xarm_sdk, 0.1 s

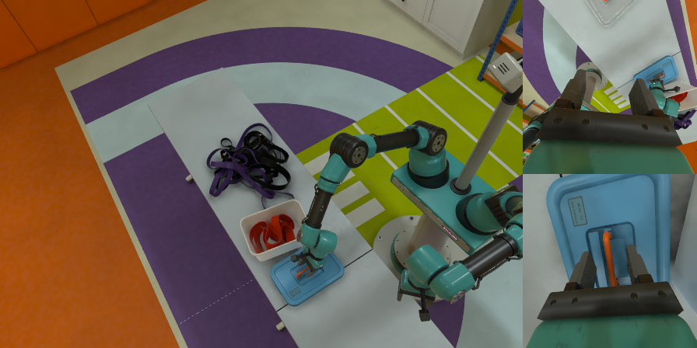R 750 -115 58, 50 -2 -87, -6 -100 -1, 50. L 640 273 495, 11 14 -98, 63 -78 -4, 70. Camera 1119 397 1805, -24 -49 -84, -82 57 -10
right.set_servo_cartesian([750.0, -114.7, 58.3, -179.5, -29.8, -3.5])
right.set_gripper_position(452)
left.set_servo_cartesian([640.1, 273.1, 494.7, -177.7, -9.7, 38.5])
left.set_gripper_position(629)

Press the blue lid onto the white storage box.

right.set_servo_cartesian([750.7, -115.4, 39.3, -179.5, -29.9, -3.5])
left.set_servo_cartesian([640.2, 273.2, 494.6, -177.7, -9.7, 38.5])
